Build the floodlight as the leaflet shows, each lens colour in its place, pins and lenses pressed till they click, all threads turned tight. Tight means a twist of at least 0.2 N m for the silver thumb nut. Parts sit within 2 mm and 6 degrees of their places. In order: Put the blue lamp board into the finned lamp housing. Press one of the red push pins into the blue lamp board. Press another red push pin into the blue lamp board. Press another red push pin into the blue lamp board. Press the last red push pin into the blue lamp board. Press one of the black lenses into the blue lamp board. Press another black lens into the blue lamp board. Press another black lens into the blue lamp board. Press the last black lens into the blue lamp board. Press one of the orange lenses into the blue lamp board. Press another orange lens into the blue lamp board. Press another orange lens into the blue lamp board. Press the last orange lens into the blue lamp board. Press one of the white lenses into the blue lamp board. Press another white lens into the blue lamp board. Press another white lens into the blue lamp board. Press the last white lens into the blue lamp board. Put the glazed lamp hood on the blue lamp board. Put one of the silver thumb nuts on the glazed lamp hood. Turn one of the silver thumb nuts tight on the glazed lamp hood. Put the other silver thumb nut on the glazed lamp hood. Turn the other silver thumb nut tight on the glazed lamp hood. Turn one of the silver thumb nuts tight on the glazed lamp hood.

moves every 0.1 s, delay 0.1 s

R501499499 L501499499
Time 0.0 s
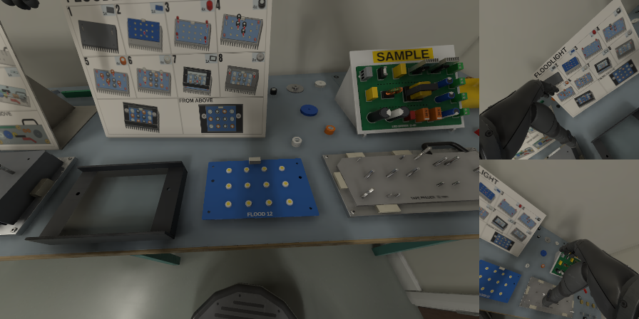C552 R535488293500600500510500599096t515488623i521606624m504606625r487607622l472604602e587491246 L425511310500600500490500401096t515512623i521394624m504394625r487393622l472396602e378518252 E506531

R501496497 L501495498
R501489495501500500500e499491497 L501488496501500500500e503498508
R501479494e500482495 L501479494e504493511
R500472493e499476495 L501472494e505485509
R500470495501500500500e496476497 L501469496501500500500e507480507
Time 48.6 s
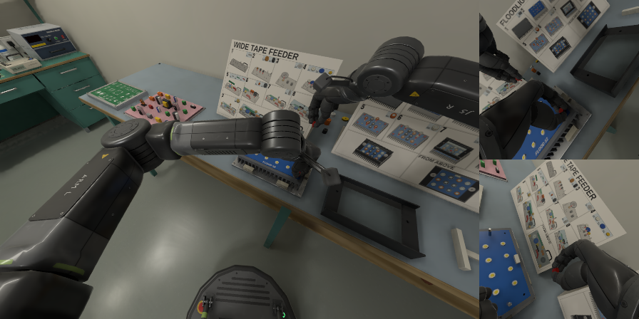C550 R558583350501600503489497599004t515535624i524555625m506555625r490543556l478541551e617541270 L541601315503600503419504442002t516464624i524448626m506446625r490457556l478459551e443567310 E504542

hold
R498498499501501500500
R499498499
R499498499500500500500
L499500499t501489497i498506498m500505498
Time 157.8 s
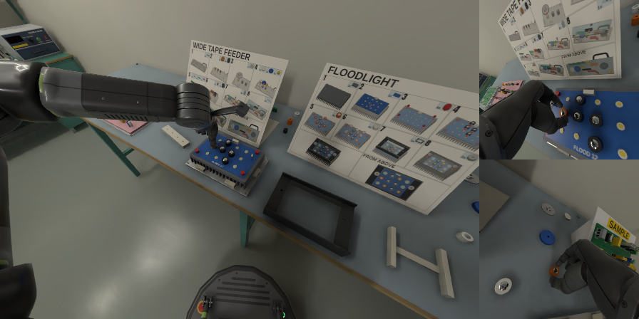C550 R665613270500600500579500562013t515526625i515563626m506543574r490540566l479539560e624568179 L477598346500600500511500401012t515473624i515437626m507455563r490457556l478459551e405530297 E504542

Rt500502500i500496499 L492475516t500508500m500501507r500502506l501502505
Rt500506498i501493497m500500499r500500499l500500499 L488473525m500500506r500501504l501501503
Rt501511497i502489496m500500497r500500497l500500497 L486474528m500500506
Rt501513496i502488496 L487479525m499500505r500500502l500500502
R500498499t501514496m500500497r500500497l501500497 L491487517r500500502
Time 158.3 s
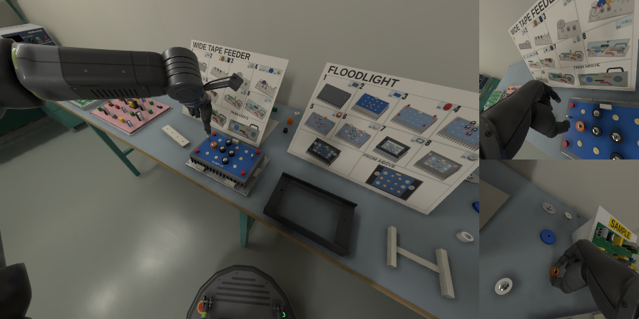C550 R665614270500600500579500562009t515527625i516559626m506544573r490540565l479539558e624569179 L473586355500600500511500401028t515483624i515424626m507456571r490459562l479461556e404526295 E504542

R500496499i501488496m500500497r500500497l501501497 L496493508m500500502r500500502
R499492500t502512497m500500497r500500497 Lr500500502l501500502
R499489500i502487496m500500497r500500497l500500498
R499482500500499499500m500500497r500500497l500500498 Lr500500502
R499474500500497499500 Lr500501501
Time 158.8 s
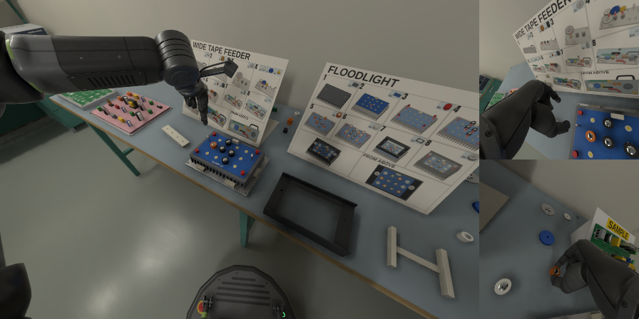C550 R665611270500600500579500562008t515528624i516560626m506544568r490540560l479540554e624568179 L471582359500600500511500401028t515483624i515423626m506456574r490459565l479461559e404526295 E504542

R494465502500495500500m500500497r500501497l500501498e502498503
R485458506500493500500e504498507
R474458512500492500500e506497510 Le501499500
R462465517500491500500m500501498r499501499l500501499e507496512
R454476521499492501500e509496516
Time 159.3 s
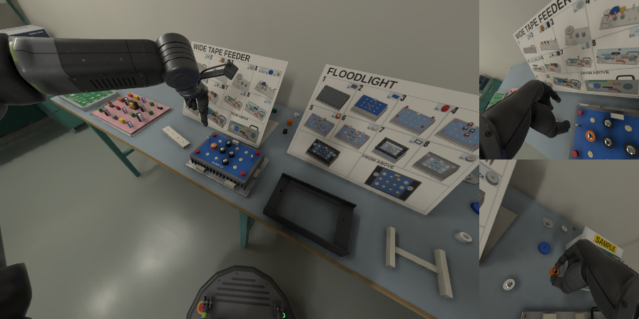C550 R660595273500600501573499569009t515528624i516560626m506544564r490541557l479541552e625567182 L471583360500600500511500401028t515483624i515423626m506456574r490460566l479461559e404526295 E504542

R449481524500492500500e510495519
R448488524500492500500r500502499e510493521
R448494524500492500500e510491523
R447498524500493501500e511491527
R447499524500493501500e511492531
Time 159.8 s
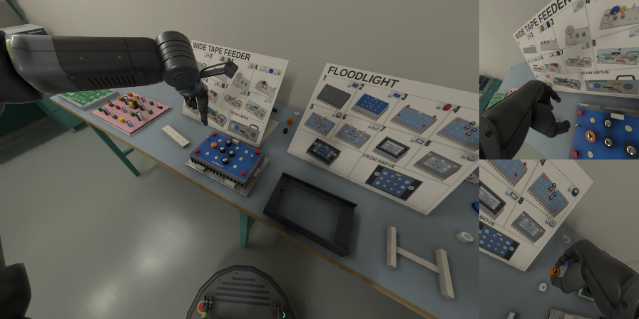C550 R635586284500600500562500578009t515528624i516560626m506545563r490543556l478541551e630563191 L471582359500600500511500401028t515483624i515423626m506456574r490460566l479461559e405526295 E504542

R447498524500493500500
R446499524500493500500
R446499523500493500500
R447499522500493501500
R446499520500493501500
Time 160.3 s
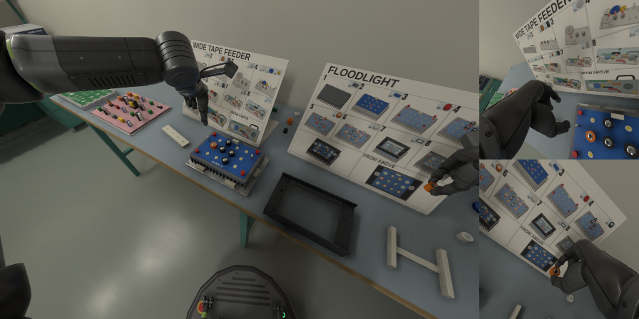C550 R609586297500600500552500585009t515528624i516560626m506545563r490543556l478541551e635558210 L471583359500600500511500401028t515483624i515423626m506456574r490460566l479461559e405526295 E504542

R445498519500493500500
R444498518500493500500
R444499516500493500500e491485557
R443499515500493501500e485483557
R444498514501493500500e479483557
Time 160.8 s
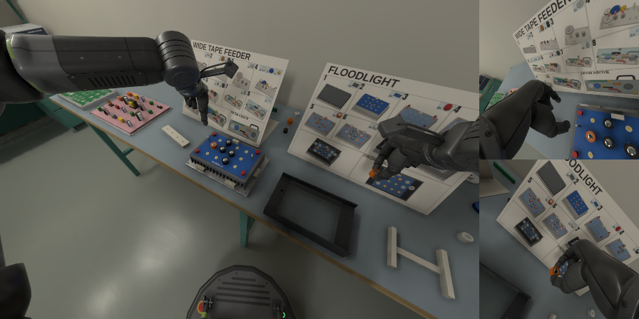C550 R581586307500600500541500591009t515528624i516560626m506545563r490543556l478541551e634551238 L471583359500600500511500401028t515483625i515423626m506456574r490460566l479461559e405526294 E504542

R444498513501493500500
R444499511500493500500
R444499510500494501500
R442499510500494501500
R442498509500493500500e458488546 L499499499
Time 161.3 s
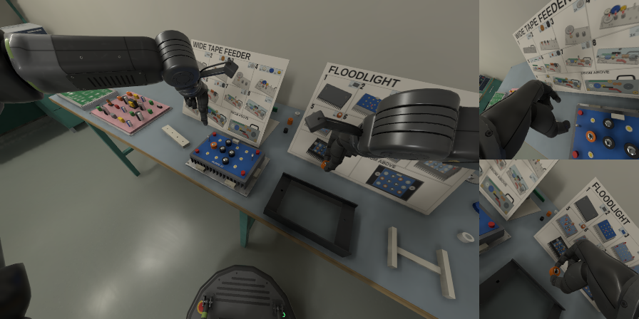C550 R553586314500600500530500595009t515528624i516560626m506545563r490543556l478541551e621544267 L471583359500600500511500401028t515483624i515423626m506456574r490460566l479461559e405525294 E504542

R443498508500493500500
R444499508501493500500t503512497
R443500508501493501500
R443502508500492501500
R444504508500492501500
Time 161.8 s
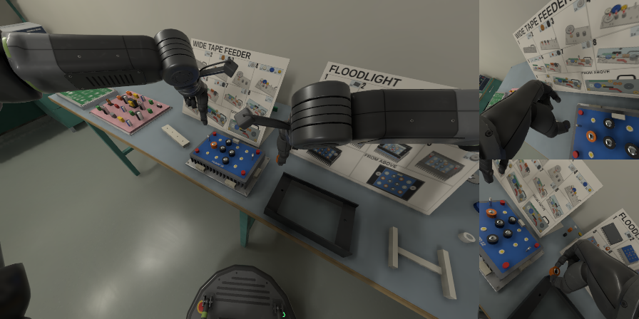C551 R523586318500600500519500598009t516528624i516559626m506545563r490543556l478541551e598539287 L471582359500600500511500401028t515483625i515423626m506456574r490460566l479461559e405525294 E504542

R447509508500493500500
R451515507501493500500
R463520505501493501500
R479523502501494501500
R493519500500496501500
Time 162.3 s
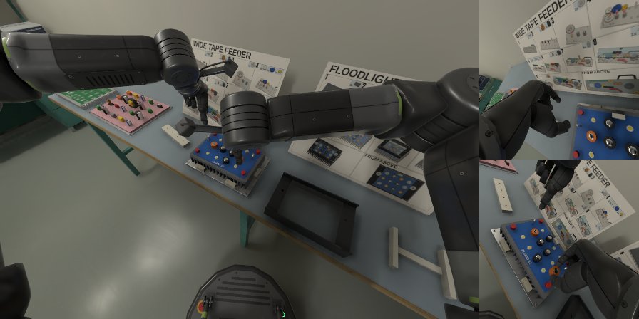C551 R498592322500600500505500600009t516528624i516559626m506545563r490543556l478541551e576541298 L471582359501600500511500401028t515483625i515423626m506456574r490460566l479461559e405525294 E504542

hold
hold
R501499499
hold
hold
hold
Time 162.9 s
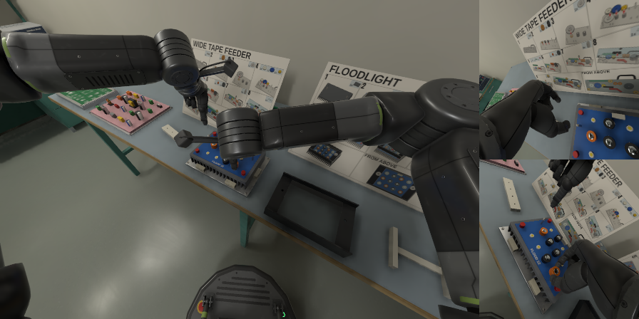C551 R495597323499600500502500600009t516528624i516559626m506545563r490543556l478541551e575544299 L471582359501600500511500401028t515483625i515423626m506456574r490460566l479461559e405525294 E504542

L502499499
L502498498
L502498498
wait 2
R502501500t501521494i503479492m500500501r500500501l500500501
R502504502t503531488i506470485
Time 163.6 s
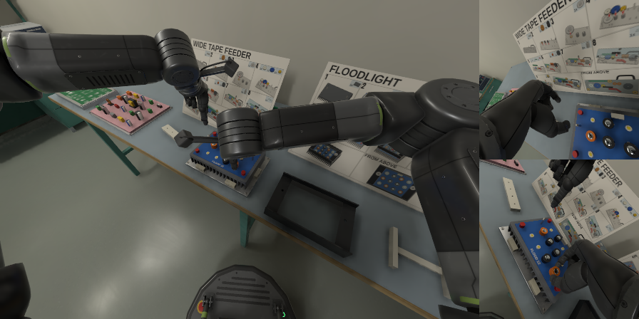C551 R495597323499600500502500600009t516528624i516559626m506545563r490543556l478541551e575544299 L471582358501600500511500401028t515483625i515423626m506456574r490460566l479461559e405525294 E504542

R502505501t504534486i507468483
R501504500t504534486i507467483r500500499
R500504499m500500499l500500499
R500506499
R501509499
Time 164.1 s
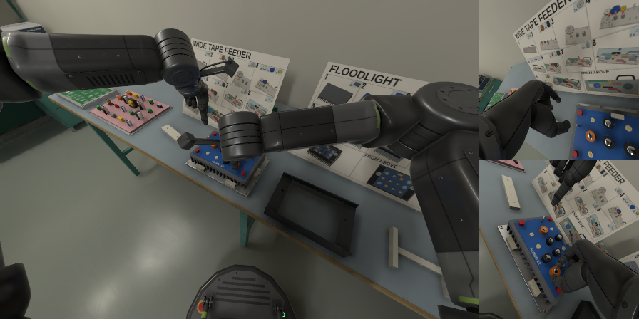C551 R496600324499600500502500600008t515529624i516558626m506545564r490543556l478541551e575546299 L471582358501600500511500401028t515483624i515423626m506456574r490460566l479461559e405525294 E504542

R501511499
R501511499
hold
R501507499
R501503499
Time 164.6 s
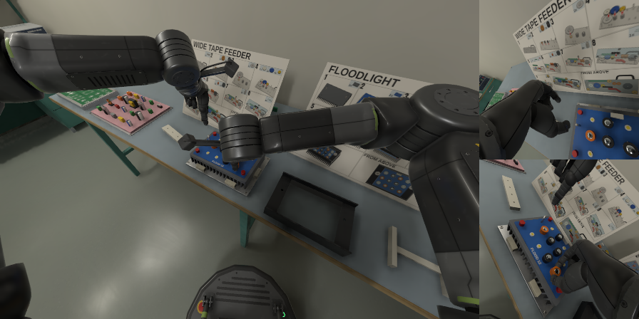C550 R495600324499600500502500600008t515529624i516558626m507545563r490543556l478541551e575546300 L471582359500600500511500401028t515483625i515423626m506456574r490460566l479461559e405526295 E504542

R501499499
R501496498
R501496498
hold
hold
